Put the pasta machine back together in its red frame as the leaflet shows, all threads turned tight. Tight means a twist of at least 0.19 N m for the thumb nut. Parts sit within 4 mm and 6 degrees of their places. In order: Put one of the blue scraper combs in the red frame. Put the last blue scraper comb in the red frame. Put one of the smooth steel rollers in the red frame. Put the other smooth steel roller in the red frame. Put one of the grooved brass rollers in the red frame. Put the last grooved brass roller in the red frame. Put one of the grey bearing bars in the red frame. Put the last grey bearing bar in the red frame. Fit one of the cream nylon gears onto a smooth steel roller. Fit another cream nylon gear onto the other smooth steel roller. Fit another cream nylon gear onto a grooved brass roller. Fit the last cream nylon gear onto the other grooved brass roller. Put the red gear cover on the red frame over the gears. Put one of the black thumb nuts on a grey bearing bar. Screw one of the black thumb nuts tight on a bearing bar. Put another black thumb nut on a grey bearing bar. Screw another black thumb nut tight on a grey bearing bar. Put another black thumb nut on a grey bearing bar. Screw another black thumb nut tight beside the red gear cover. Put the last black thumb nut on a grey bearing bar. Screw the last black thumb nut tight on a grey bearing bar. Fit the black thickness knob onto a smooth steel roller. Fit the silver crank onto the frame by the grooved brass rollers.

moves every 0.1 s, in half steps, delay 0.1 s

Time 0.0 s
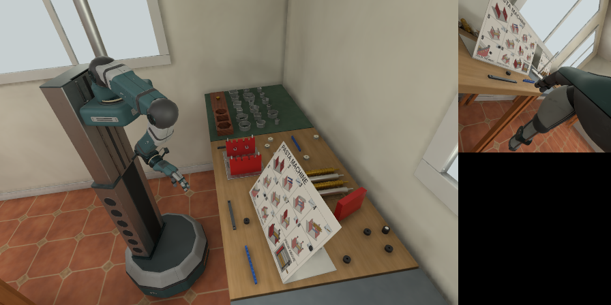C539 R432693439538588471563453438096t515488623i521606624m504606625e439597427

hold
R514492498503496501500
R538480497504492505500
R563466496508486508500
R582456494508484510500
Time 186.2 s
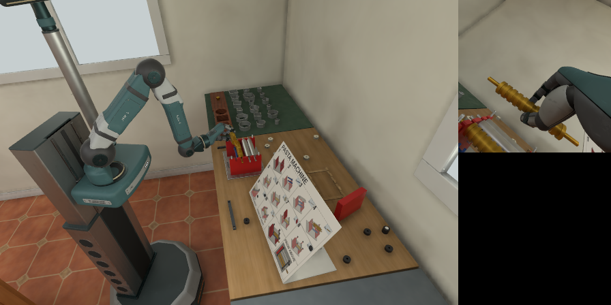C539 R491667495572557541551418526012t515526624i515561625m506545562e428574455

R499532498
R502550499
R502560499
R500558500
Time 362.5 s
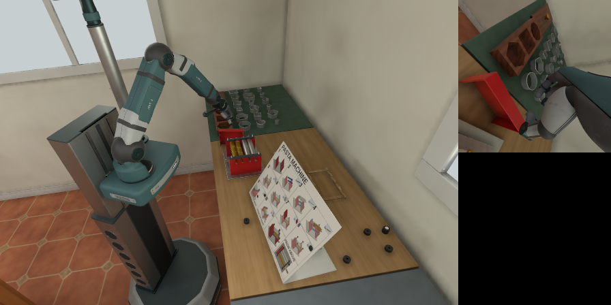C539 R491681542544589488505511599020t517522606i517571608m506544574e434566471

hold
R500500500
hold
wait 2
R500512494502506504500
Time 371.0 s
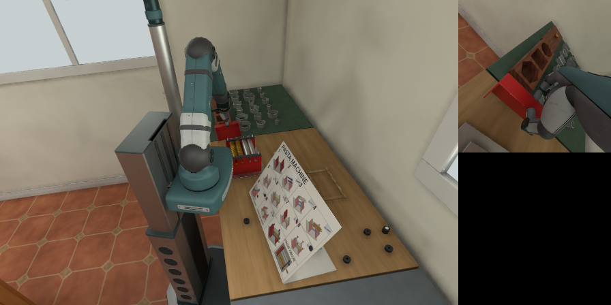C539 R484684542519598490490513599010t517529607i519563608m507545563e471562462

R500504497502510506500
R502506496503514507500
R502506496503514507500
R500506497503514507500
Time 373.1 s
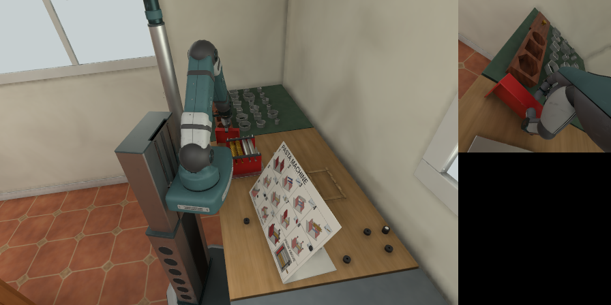C539 R484692541504600492511508599010t517529607i518563608m507545563e473565466

Rt499494500i500505500
hold
Rt500499500i499504500m500499504
hold
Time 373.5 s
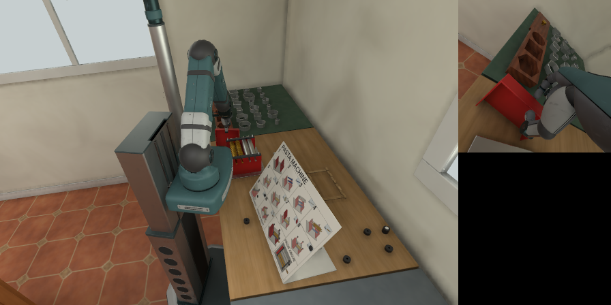C539 R484692541504600492511507599018t517523607i518568608m507545563e473565466

R499498498
R499482498
R500464500m500500501
R500448500m500500503
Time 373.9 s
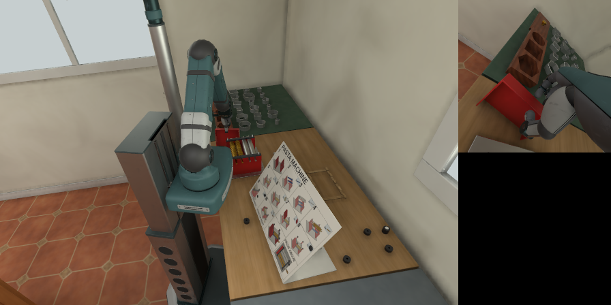C539 R484690541504600492511508599018t517524607i518570608m507544567e473564465

R500446500m500500505
R500464500t500500499m500500505
R500486500m500500504
Ri499500499
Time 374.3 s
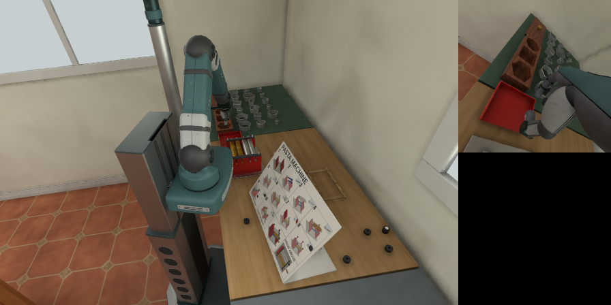C539 R484681541504600492511507599017t517524607i518570608m507543572e472560459

hold
hold
hold
B495500496
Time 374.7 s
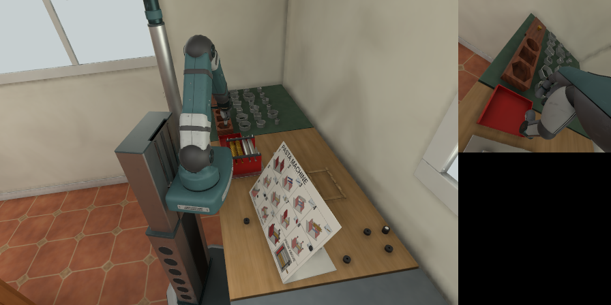C539 R484680541504600492511507599017t517524606i517570607m507543574e472560459

B485500488
B474501479
R497498500 B463501470
B454502464
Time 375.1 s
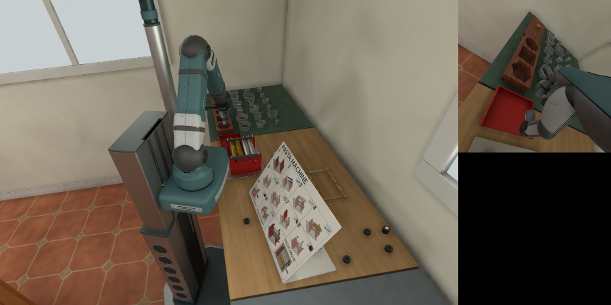C539 R482680541504600492515507599017t517524606i517570607m507543574e467560459

B446502458
B440503453
R500500500 B435503449
B432503447
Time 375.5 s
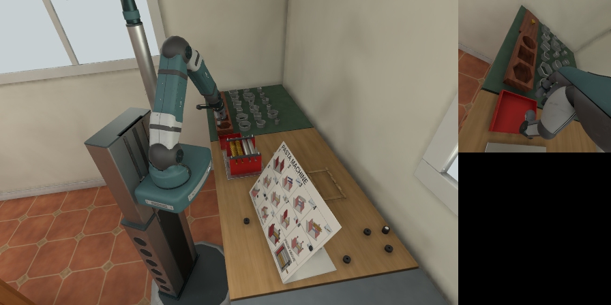C539 R475680541503600491530507595017t517524606i517570607m507543574e447560463

B430503446
B431504445
B433504447
B438503453
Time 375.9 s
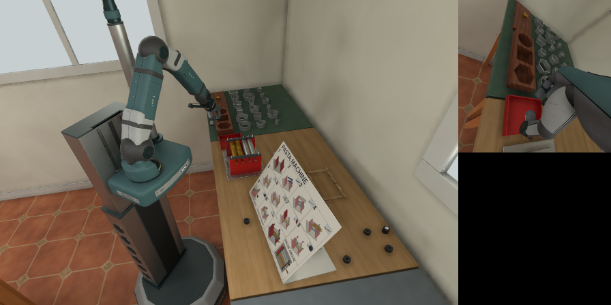C539 R468680542502600491543507590017t517524606i517570607m507543574e431560468

B443502458
B451502463
B460502468
B470501477
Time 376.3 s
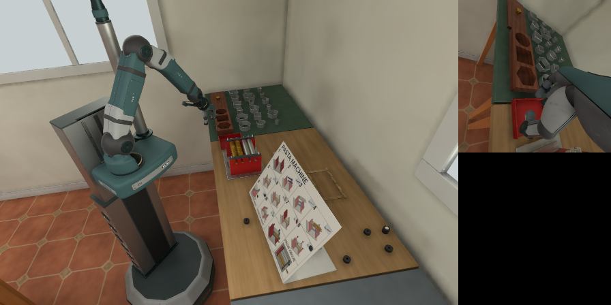C539 R461680545501600491553507584017t517524606i517570607m507543574e415560476

R501500498 B480501487
B491501494
R500500500
hold
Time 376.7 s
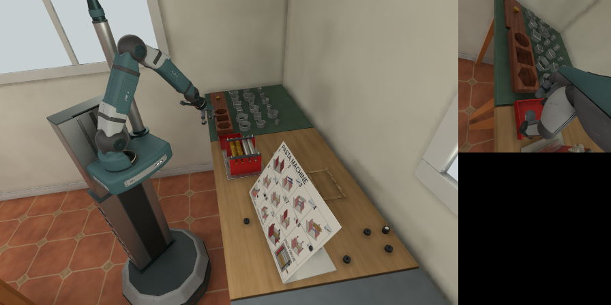C539 R459680546500600491556507582017t517524606i517570607m507543574e409560480

hold
hold
hold
hold
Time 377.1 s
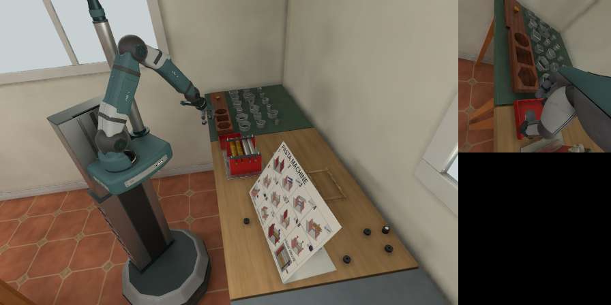C539 R459680546500600491556508582017t517524606i517570607m507543574e409560480

hold
hold
R512500498498492495500t499497500i499503500
R525500497496484488500
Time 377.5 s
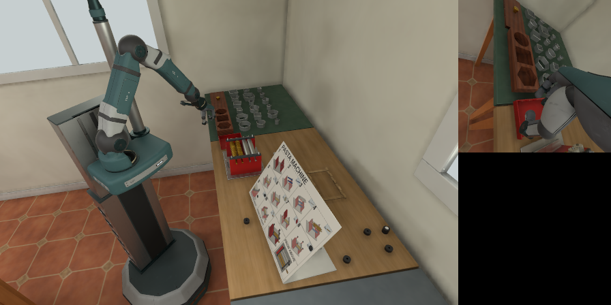C539 R460680546501600491556507583017t517524606i517570607m507543574e410560480

R535500495494478482500i500503500
R539500495491474479500i500501500
R544500494490472476500t500499500
R546500493490472476500
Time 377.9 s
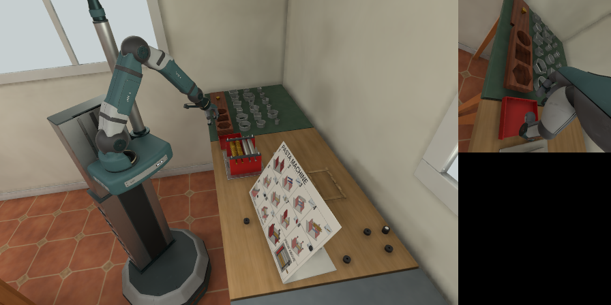C539 R468680545516598487542505590022t516521606i517573607m507543574e412561480

R546500493490474476500
R544500493490474476500
R544500493489474476500
R542500494489476476500
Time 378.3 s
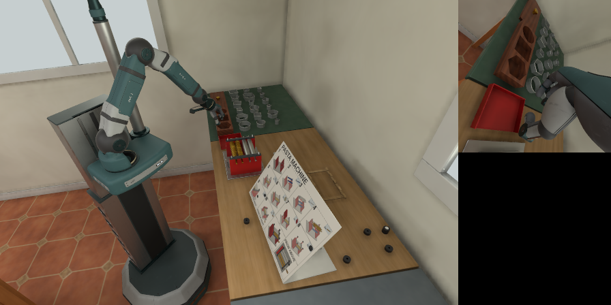C539 R478680544535592485525506597022t516521606i517573607m507543574e415563480

R535500495491480481500
R526500496494484484500
R515500495
R505500498499498497500
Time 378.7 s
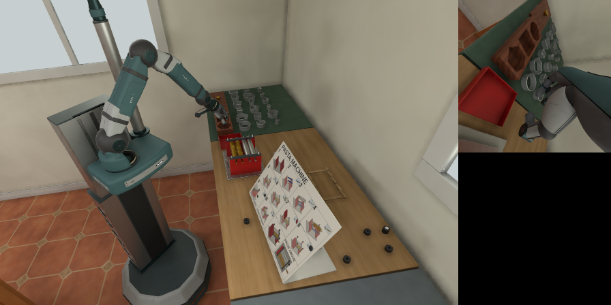C539 R485680543549586485513510599022t516521606i517573607m507543574e417564481

hold
hold
B500500500
B497500500
B493500500
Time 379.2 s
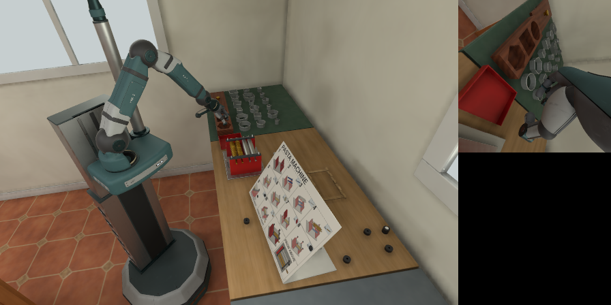C539 R485680543549586485513510599022t516521606i517573607m507543574e418564481

hold
hold
hold
hold
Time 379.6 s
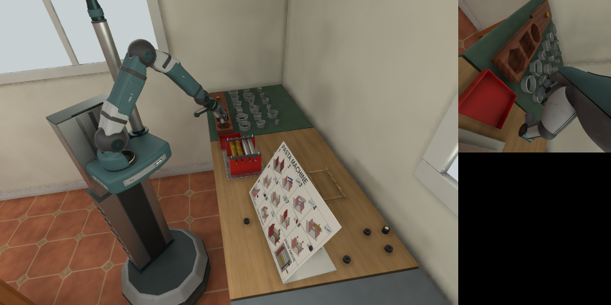C539 R484680545549586485512510599022t516521606i517573607m507543574e416564482

hold
B500500500
R500500500505508504500
R498500499512516507500
